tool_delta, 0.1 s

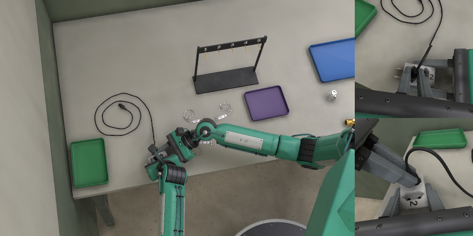R -31 1683 574, -80 44 -41, -46 0 89, 45. L -41 1648 565, -28 80 54, 89 0 46, 13. Camera 2504, 2 91 40, 100 -2 0

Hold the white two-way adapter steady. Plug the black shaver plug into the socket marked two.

R491500505500499500490 L505502493499500500487
